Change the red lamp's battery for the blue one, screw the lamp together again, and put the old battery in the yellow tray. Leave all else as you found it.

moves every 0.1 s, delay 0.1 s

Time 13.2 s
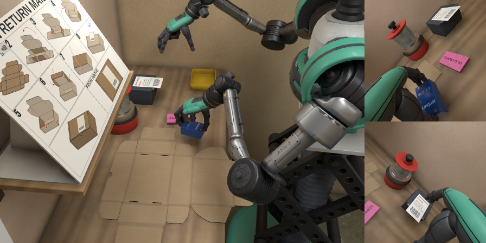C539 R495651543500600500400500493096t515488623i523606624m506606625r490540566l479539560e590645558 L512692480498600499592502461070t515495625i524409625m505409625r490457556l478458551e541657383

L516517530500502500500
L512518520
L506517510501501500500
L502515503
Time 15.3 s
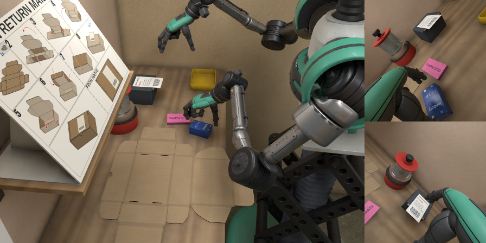C539 R495650543500600500400500493096t515488623i523606624m506606625r490540566l479539560e590645558 L518694491498600500591502459090t515506624i524400625m506401625r490460563l478460556e543660396

Lr500500502l500500502
Ll500500501
hold
Lt500502500i499497499m500499500
Lt500511497i499487494m499491497r500500507l501501504
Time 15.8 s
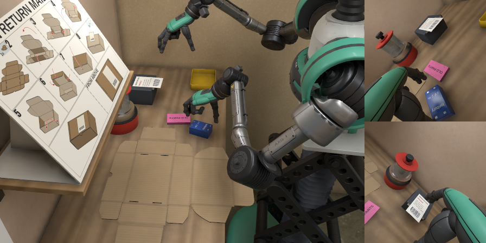C539 R495650543500600500400500493096t515488623i523606624m506606625r490540566l479539560e590645558 L518692491498600500591502459091t515506624i524400625m506401625r490460566l479461560e542660396

L500499500t500521491i498477488m499482492r498482537l500497523
Lt500525485i498478487m498474486r497442547l495469543
Lt498519486i498483488m498482489r497414526l490429530
Lt499510492m499487491r500431500l489423501
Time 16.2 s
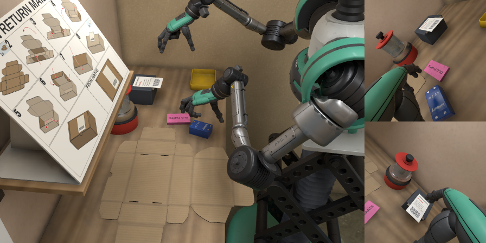C539 R495650543500600500400500493096t515488623i523606624m506606625r490540566l479539560e590645558 L518692491498600500591502459096t515528614i522376613m505378615r487423614l475445599e542660396

Lt501505495r501471492l496449480
Lt502502497r501489494l500480483
Lt501498500i500503502m500502502r500499500l503500500
L494499498504498500500t500493506i500509507m500509507r500506506l503509509
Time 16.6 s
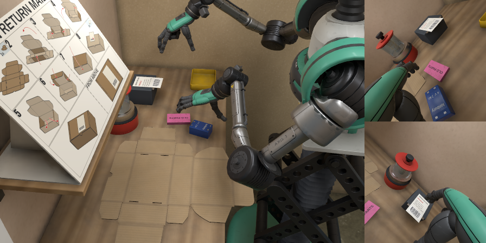C539 R495650543500600500400500493096t515488623i523606624m506606625r490540566l479539560e590645558 L518692491498600500591502459096t515536607i521370608m504370609r488372606l469377586e542660396

L485497496510495500500t500488509i500513510m500513510r500512509
L472495493516492500500t500490508i500511508m500511508r500510508l501504504
L463493491521490500500t500492505i500505504m500505504r500505504l500502502
L456492488525489500500t500499502i500501500m500500499
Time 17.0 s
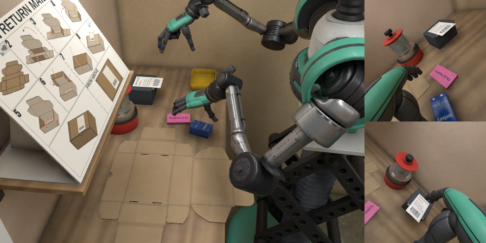C539 R495650543500600500400500493096t515488623i523606624m506606625r490540566l479539560e590645558 L510690491498599516594507467096t515524616i521384618m504383619r488383616l472386595e543660392

L453492487527488500500t500502498i500503501m500502500l500501501e508501471
L451492486527487501500t500504497i500501501m500502501e508501477
L451492487526487501500t500499500e509502484
L451492488526487500500t500496503i500499500m500499500
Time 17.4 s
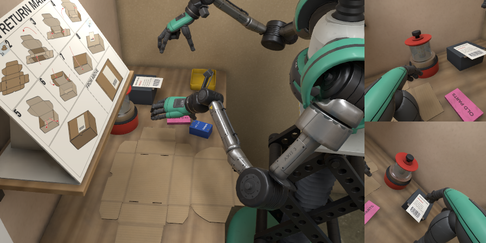C539 R495651543500600500400500493096t515488623i523606624m506606625r490540566l479539560e590645558 L490687487493586550598515488096t515525615i521385619m504384619r488384616l472387596e546661381

L451492489527487500500t500492503i500503501m500501500
L452494490527487500500t500499500i500501500m500500501
L453494491527487501500t500501500m500500501
L455494494527487501500t500502499
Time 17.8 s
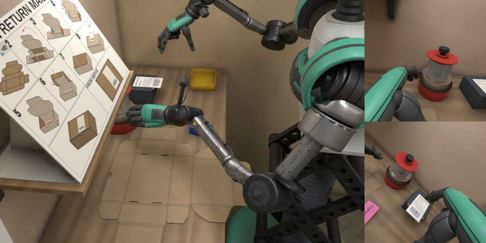C539 R495650543500600500400500493096t515488623i523606624m506606625r490540566l479539560e590645558 L470683484482563576598514512096t515520618i521386619m504385620r488384616l472387596e550663380

L458496496527487500500i500499500
L465497500525488500500
L473499504522489500500
L483501510516491500500
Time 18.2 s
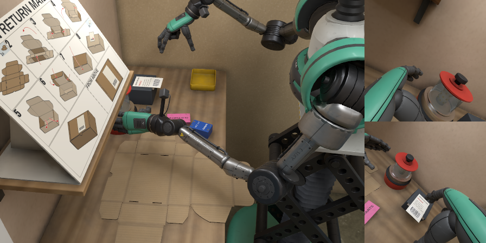C539 R495650543500600500400500493096t515488623i523606624m506606625r490540566l479539560e590645558 L453680484468532589595505532096t515521618i521385619m504384620r488384616l472387596e555667392

L490502514510494500500
L496500511
L499499505
hold
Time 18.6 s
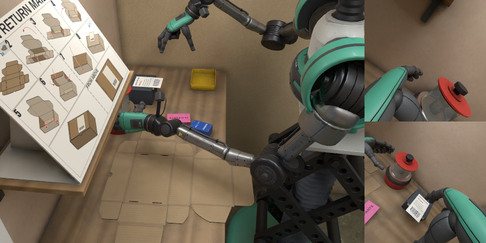C539 R495650543500600500400500493096t515488623i523606624m506606625r490540566l479539560e590645558 L448680488462521590592501538096t515521618i521385619m504384620r488384616l472387596e559668406

hold
hold
hold
L500499501
L500499501
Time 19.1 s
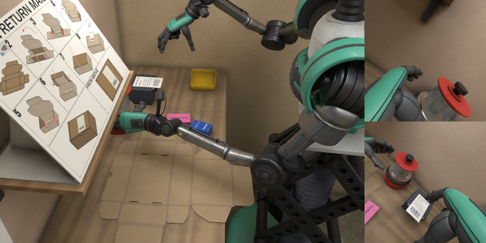C539 R495650543500600500400500493096t515488623i523606624m506606625r490540566l479539560e590645558 L449680488462521590592501539096t515521618i521385619m504384620r488384616l472387596e559668407

hold
hold
L496500510t500497502i500506503m500505503r500506503l500504503e493496507
L491500520m500506503l500505503e487491517
L487500528t500497502i500505503m500506503r500506503e485487526
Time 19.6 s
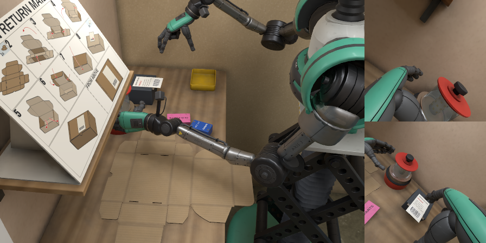C539 R495650543500600500400500493096t515488623i523606624m506606625r490540566l479539560e590645558 L448680489462521590592501539096t515521618i521386620m504385621r488385617l472388597e558667408

L487501528t500498502i500504503m500506503r500504503l500505503e486484529
L489501526500500499500t500498501i500504502m500505502r500504502l500505504e488484529
L490500522t500495503i500505502m500505501r500505501e491484528
L493500516t500495502i500504501m500505500r500506500e494487523
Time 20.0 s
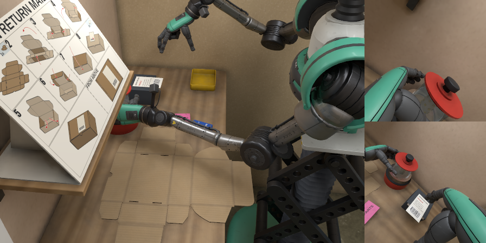C539 R495650543500600500400500493096t515488623i523606624m506606625r490540566l479539560e590645558 L443680501462521590592500538096t515517621i521393624m504394625r488392621l472395602e552661419

L496500511t500495502i500503501m500505500r500505500l501502501e497490516
L498500505t500495502i500503501m500505500r500505500l501503502e498494508
L500500502i500507501m500505500r500505500e499498502
Lt500494501i500502501m500505500r500505500e499500499
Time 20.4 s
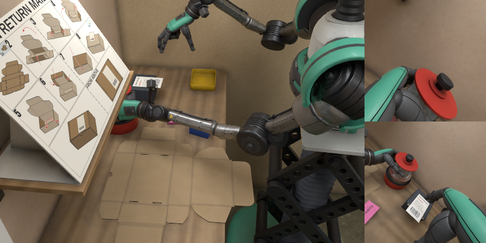C539 R495650543500600500400500493096t515488623i523606624m506606625r490540566l479539560e590645558 L441680506462521590592500538096t515511623i521397625m504400625r488399621l472398604e551657426

Lt500493501m499500500r500505500l500504502
Lt500494500r500501500l500504502
Lt500499500i500501500m500501500r500501500l500502501
Lt500489502i500508502m500504500r500503501e499501497
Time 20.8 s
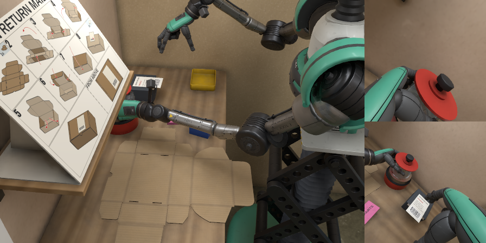C539 R495650543500600500400500493096t515488623i523606624m506606625r490540566l479539560e590645558 L441680506462521590592500539091t515505624i521396625m504401625r488403621l473404606e550657426

Lt500476502i500515503m500508500r500504501
L501497501t501465500i500519503m500509500r500505501
L501494501r500504500e496501492
L501490502e494501488
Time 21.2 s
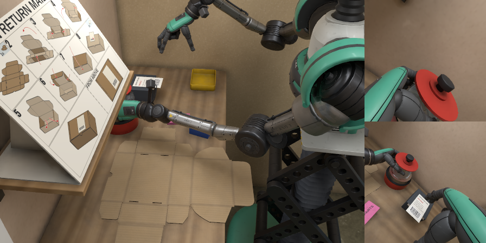C539 R495650543500600500400500493096t515488623i523606624m506606625r490540566l479539560e590645558 L441680505462521590592500539088t515504625i521399626m504404625r488405622l473404607e550657425

L501488502e493501487
L501489501t505465501i500515503e494500491
hold
Lt510465501m501506500r500504500
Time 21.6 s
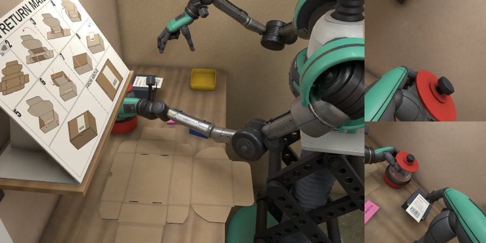C539 R495651543500600500400500494096t515488623i523606624m506606625r490540566l479539560e590645558 L441678506462521590592500539087t510505624i520401626m503405625r487405622l473404607e548658421

L501494500
hold
hold
L501497499t509464501i500513502r500502500
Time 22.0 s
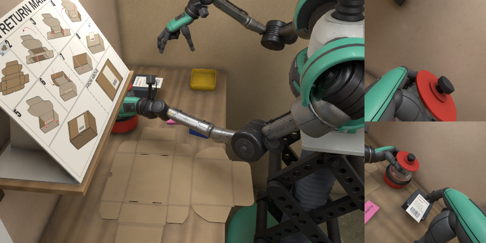C539 R495651543500600500400500493096t515488623i523606624m506606625r490540566l479539560e590645558 L441677506462521590592500539087t512505624i520401626m503405625r487406621l473404607e547658420

hold
hold
hold
L509493494
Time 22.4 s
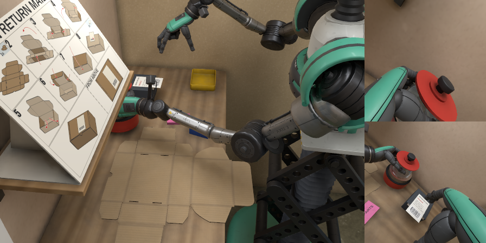C539 R495651543500600500400500493096t515488623i523606624m506606625r490540566l479539560e590645558 L441677506462521590592500539087t513505624i519400626m503405625r487405621l473404607e547658420

L519490488e505514469
L530492482e511519460
L536494480e517519461
L538495479e522518464
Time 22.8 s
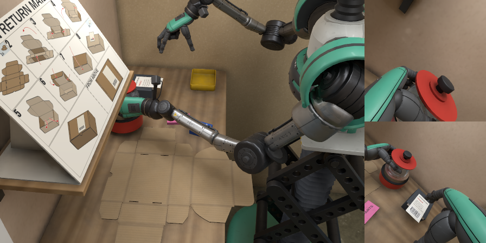C539 R494651543500600500400500493096t515488623i523606624m506606625r490540566l479539560e590645558 L447675502462521590592500539087t514505624i519400626m503405625r487406621l473404607e550663410

L537494479e524515468
L537496479t509464500m500506500r501501500e526512469
L537496479e526510471
L537496478e527508472
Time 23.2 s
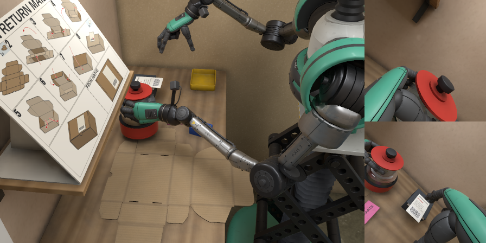C539 R495651543500600500400500493096t515488623i523606624m506606625r490540566l479539560e590645558 L462675493462522590592500539087t514505624i519400626m503405625r487406621l473404607e559669396

L536495478e529507474
L534497479e532505479
L531499480e531503482
L525500484e525501486
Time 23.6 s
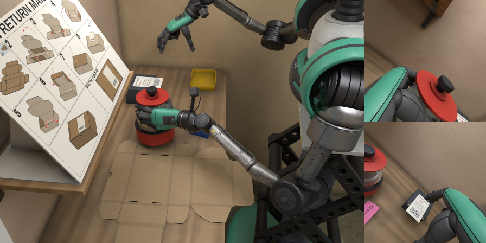C539 R495651543500600500400500493096t515488623i523606624m506606625r490540566l479539560e590645558 L476674484462522590592499539087t515505624i519400626m503405625r487406621l473404607e571672386

L518501489e518501490
L509504494t506464500r499501501e511501496
L503506497e506501500
L500505499e504500502
